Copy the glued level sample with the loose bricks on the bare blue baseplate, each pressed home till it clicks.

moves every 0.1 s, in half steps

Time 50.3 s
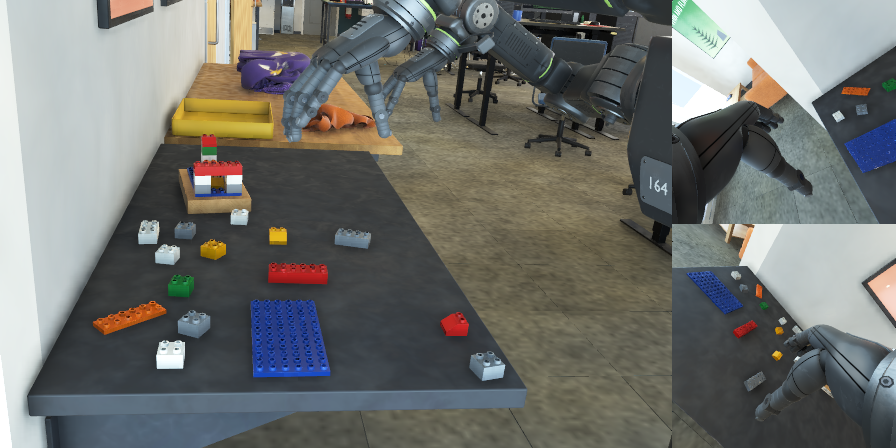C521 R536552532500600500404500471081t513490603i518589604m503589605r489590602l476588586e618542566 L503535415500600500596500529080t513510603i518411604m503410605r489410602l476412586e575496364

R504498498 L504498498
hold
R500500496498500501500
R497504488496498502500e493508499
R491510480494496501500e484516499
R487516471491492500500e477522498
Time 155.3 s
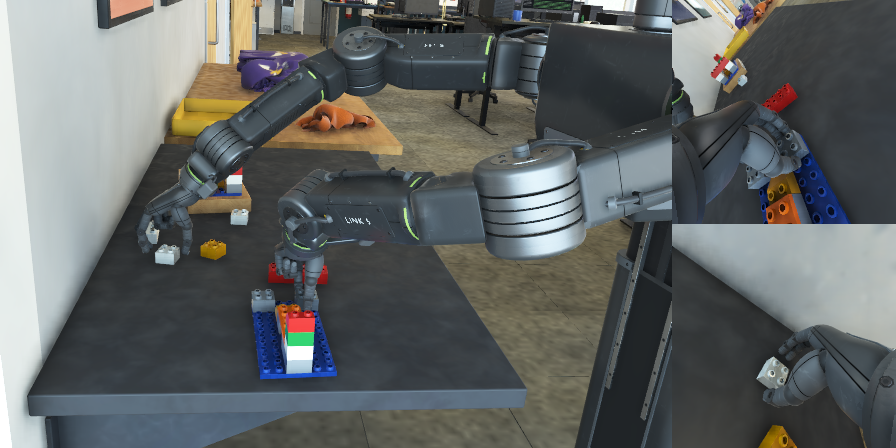C521 R436610506500600501400500509052t512507604i520572605m505571606r492534556l482533550e514532544 L496610469500600500519500402029t513482604i520441605m506441605r491464547l481465543e550545397

Rt500509500i500492500m500491500 Lt500501500i500498500m500498500
Rt500513500i500488500m500488500 Lt500506499i500494500m500494500r500501501l500500501
R505498497t500508500i500491500m500492500 Lt500509499i500492500m500492500r500500503
Rt501511498i499495499m500495498r500500499l500500499 L502498499t500507500i500495500m500494500r500502505l500501503
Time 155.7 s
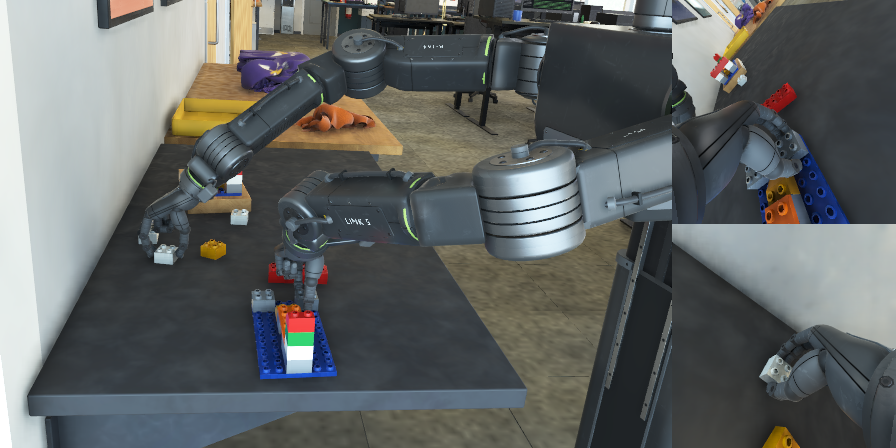C521 R436611506500600501400500509031t512518604i520561605m505561606r492534556l482533550e514533544 L496610469500600500519500402039t513487604i520435605m506435605r492464548l481465543e550545397

Rt500499500i500498500m500497500r500501500l501500500 Lt500503500i500497500r500501503l501502505
Rt501508498i499494499m500494498 Lt500499500
Rt502524492i498485496m499486495r500500498l500500498 Lt500498500r500501503l501500503
Rt505540482i497479493m499480491l500500498 Ll500500501
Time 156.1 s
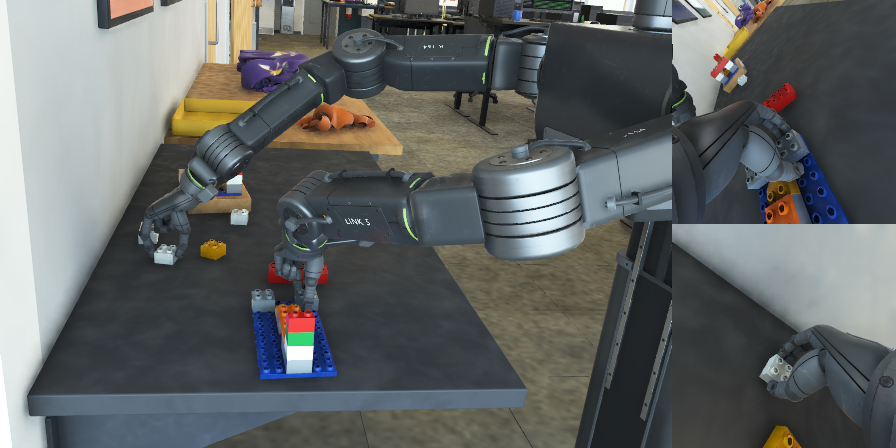C521 R436611506500600501400500509027t513519604i520559605m505558605r492534555l483533550e514533544 L496610469500600500519500402044t512490604i520433605m506432605r492466552l482467548e550545397

R504486498t504538483m499482492 L504488498l500500501
R505468497t504536484m500482493r500500498l501500498 L504468498r500500502l500500501
R521454484500496500500t503532487i499482495m500484494r500500498e501468511 L511448482500494500500
R547450463500492500500t502527490i500485496m500487495r500500498l501500498e503458516 L522438452500482500500l501500501e519452441
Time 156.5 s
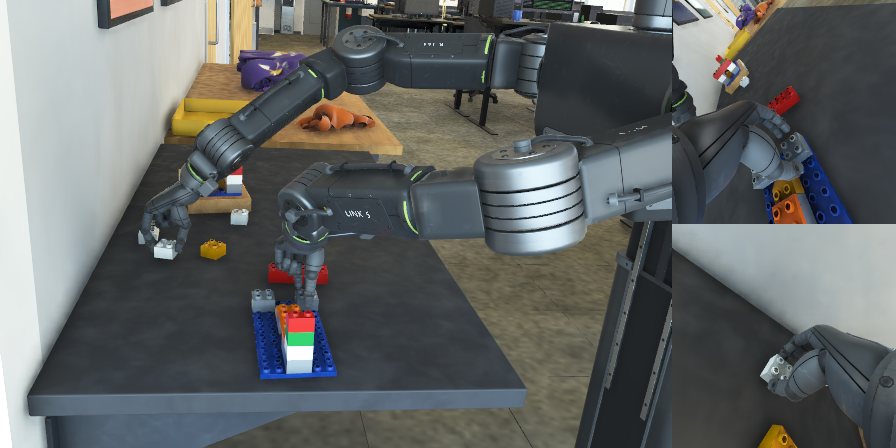C521 R436607505500600500400500508026t513520604i518558605m505558605r492534552l483533547e514530545 L496606469500600500520500402044t512489604i520433605m506432605r492466555l482467549e550543395

R574456437500488500500t501520494i500489498m500490497r500500498l500500498e504458514 L536440417500468500500t500504500i500496500m499496500e542440405
R596466418500486500500t500515496i500492498m500493498r500500498e503468507 L548448385500456500500e564436386
R608474406500482500500t500510498i500494499m500495499r500500498l500500498e502474499 L559456367502448499500e585434379
R613478401500482500500t500507499i500495499m500496499r500500498e499476489 L563460356502444499500
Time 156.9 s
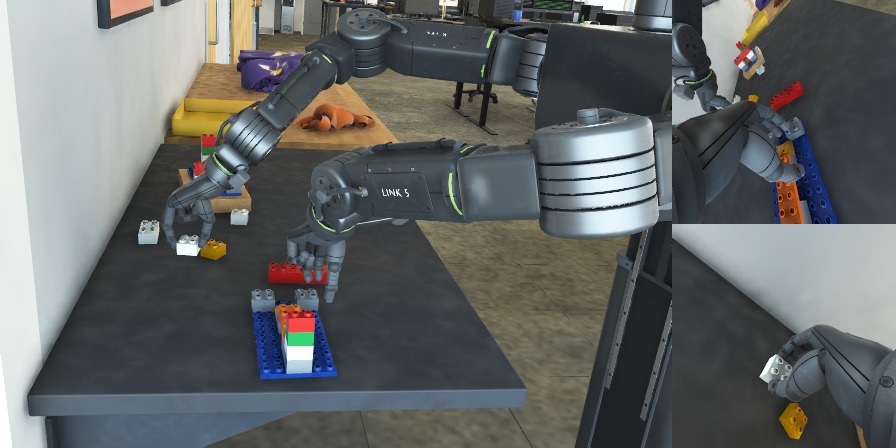C521 R450601494499600501400499501027t512519604i520559605m505559605r492534550l482533545e515524548 L503597452499600500541500409050t512492604i520429605m505429605r492466555l482467550e559532378

R614480399500480500500t500505499i500497499m500497499r500501498l500501499e495478476 L565462355502442499500
R615480400499480498500t500506499 L563460356499442498500
R611484402499480498500t501511498i499496499m500495499 L563460356499442498500
R607490408499482498500t502516496i499493499m500493498r500501499l500501499 L563462356499442498500
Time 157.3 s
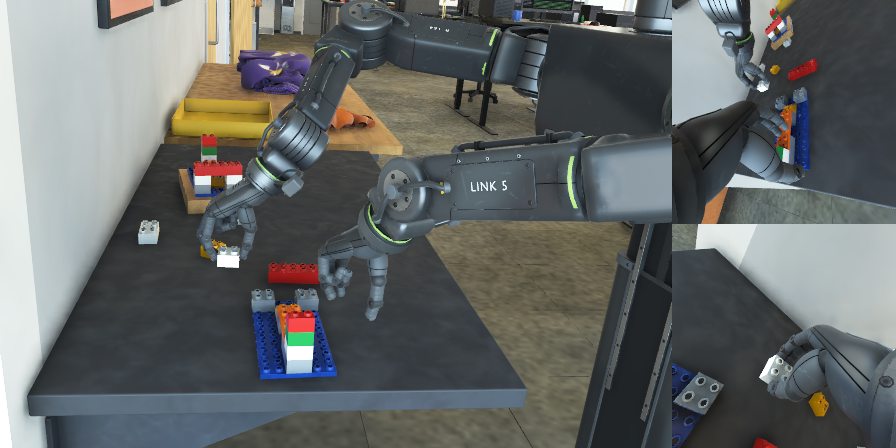C521 R468598477499600500401499490028t512518604i520558605m505559605r492534548l482534544e514520544 L513590428499600500568501427051t512493604i520429605m505428605r492466555l482467550e579524360

R590504423499486498500t502520495i499491498m499491497 L562464354499442498500
R563522446499490498500t502519495e491514458 L562462354499442498500
R535530471i499490498m499490497r499501499 L563462356499442498500
R516522488t502517496 L560462359499442498500
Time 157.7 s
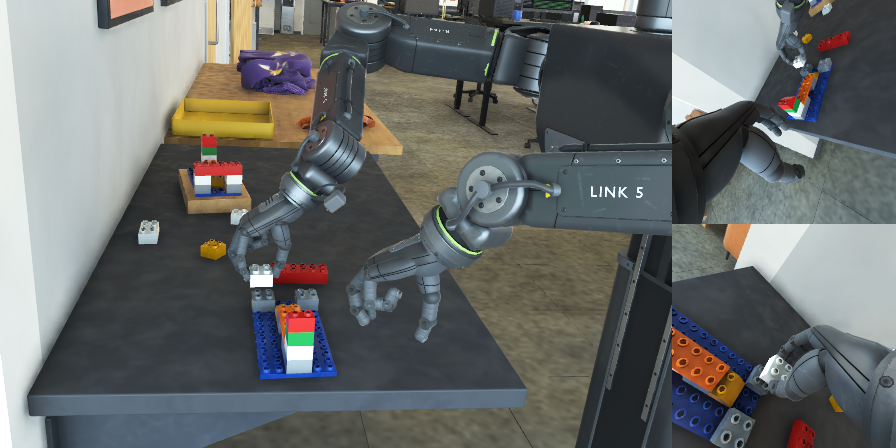C521 R480600466500600500401500483027t512519604i520558605m505559605r492535547l482535543e513522538 L523584404499600501589501453051t512493604i520429605m505428605r492466555l482467550e603524350

R506510499500498500500i499491498m500491497 L556468375499448498500
Rt501515496i499492498m500492497 L545474398499458498500
Rt501513497i499493498m500493498 L533482429499472498500
Rt501512497i499494498m500494498 L517490461
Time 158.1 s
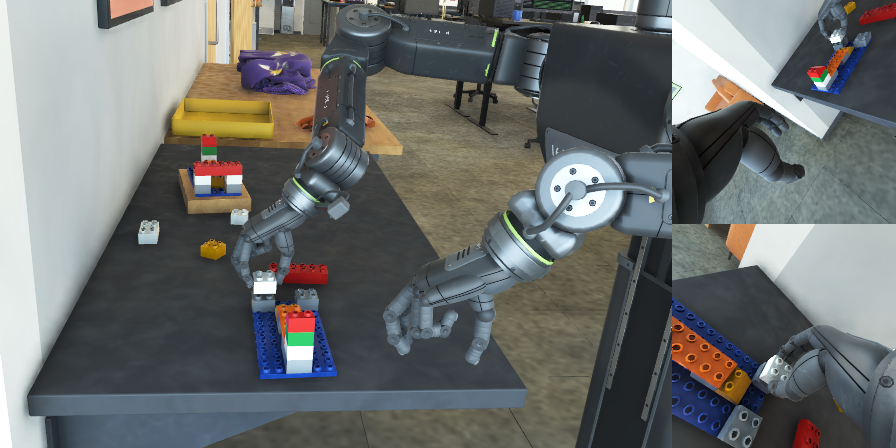C521 R481602466500600500402500482027t512519604i520558606m505558605r491536547l482535543e513522537 L531579386499600501597501478051t512493604i520429605m505428605r492466555l482467550e621525349

Rt501511498i500495499m500495499
hold
Rt502514497i500494499m500494498
hold
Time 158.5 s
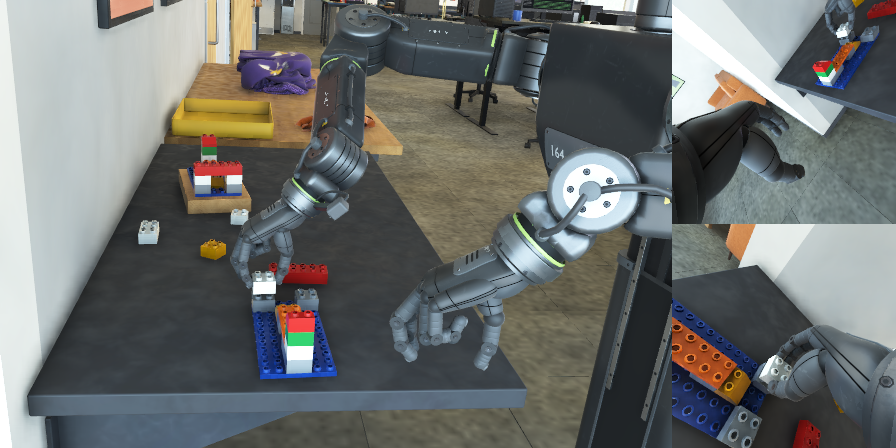C521 R481602466500600500402500482027t512518604i521558606m505558606r491536547l482535543e513522537 L532579383500600501598500480051t512493604i520429605m505428605r492466555l482467550e623526349

R503498501t501512498
Rt501511498i499494499
R501500502i499495499 L502498504
R500500504t501511498m499495499 L500498504
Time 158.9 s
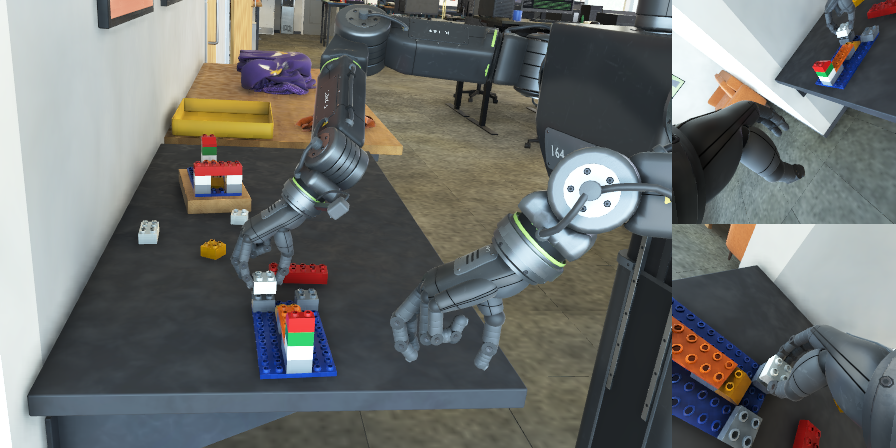C521 R481602466500600500402500482027t512518605i521558606m506558605r491536547l482535543e513522537 L532579383500600500598500480051t512493604i520429605m505428605r492466555l482467550e623526349

Rt501510498
Ri499496499 L500498504
Rt501509498m500496498
hold
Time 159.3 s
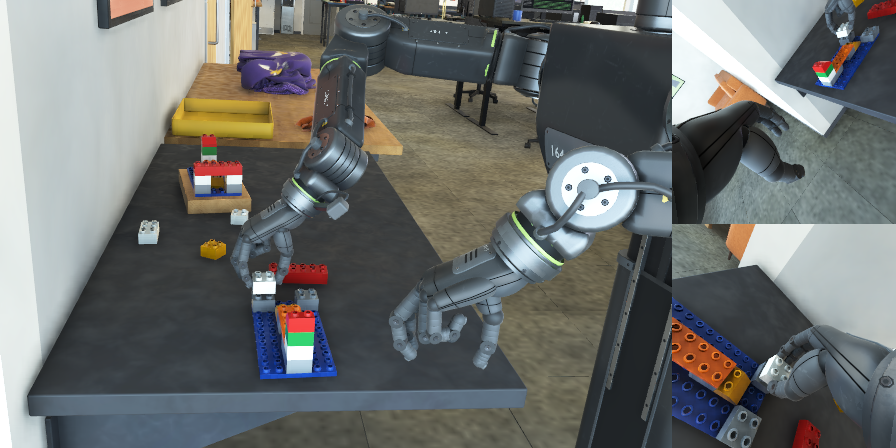C521 R481602466500600500402500482028t512518604i520558606m505558606r491536547l482535543e513522537 L532579384500600500598500480051t512493604i520429605m505428605r492466555l482467550e623526349

Rr500500501
Rt501513498i500494499m500494499
R502502504500502500500t502516496i499492498m500493498
R502504504t502517496m500492498
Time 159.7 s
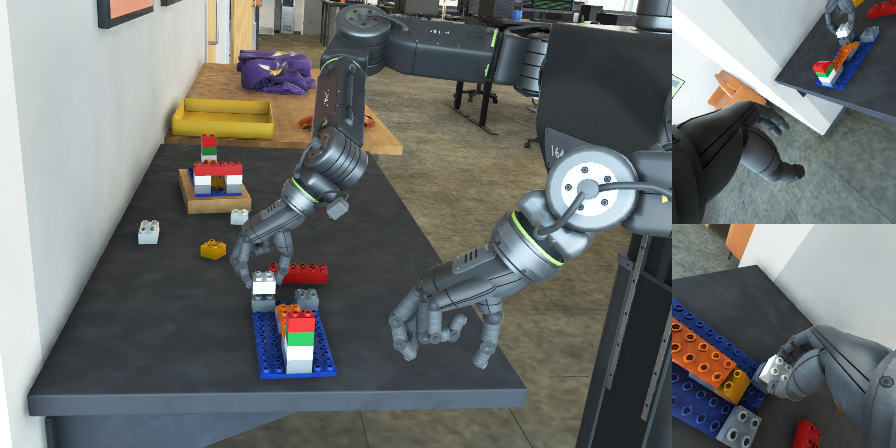C521 R480602466500600500402500482027t512519604i520558606m505558606r491536548l482535543e513523537 L532579384500600500598500480051t512493604i520429605m505428605r492466555l482467550e623526349

R503508503t502515496r500501499
R503508501t501513497i499493498m499493498
R502506499t501512498i500494499m499494498
R501502497t501511498
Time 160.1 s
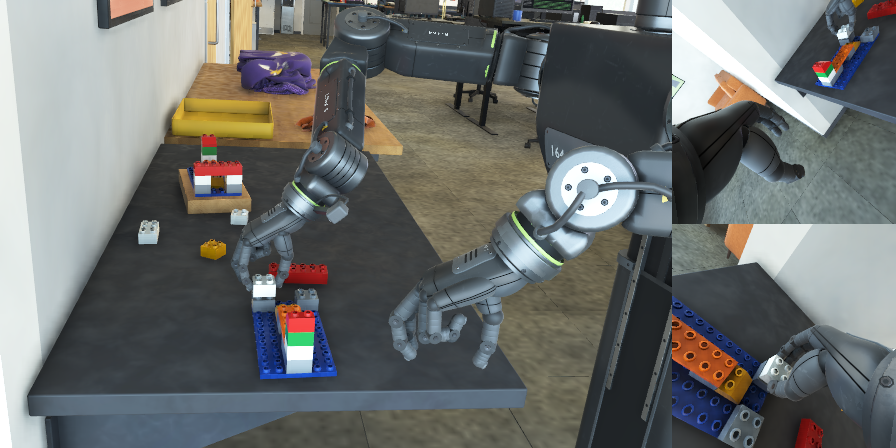C521 R481603466500600501401500483027t512519604i520558605m505558606r491537547l482535543e513523537 L532579384500600500598500480051t512493604i520429605m505428605r492466555l482467550e623526349

R499500498
R497500503t501511498i499495499
R500500509t501509498m500496499
R503500512i499496499
